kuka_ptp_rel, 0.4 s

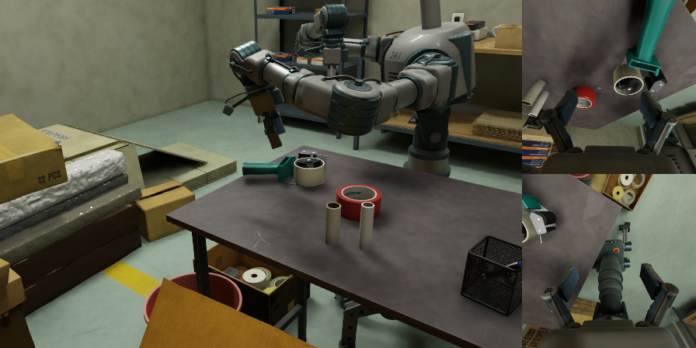R joints 102 15 -66 124 -75 109 -67, 313 0 955, 0 0 -100, 0 -100 0, 96. L joints 99 58 -77 102 108 -115 51, 436 319 901, -35 -1 -94, 3 -100 0, 96. Torso joints 216. Base. Camera 304 1394 1273, 15 -91 -39, -99 -16 -3

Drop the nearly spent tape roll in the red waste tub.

R: PTP_REL {A1 -0.05, A2 0.00, A3 -0.05, A4 -0.15, A5 -0.07, A6 0.01, A7 -0.16}
L: PTP_REL {A1 -0.05, A2 -0.07, A3 -0.04, A4 -0.20, A5 -0.07, A6 0.00, A7 -0.14}
SET_base({forward 2.6, left 17.1, turn_left -1.15})
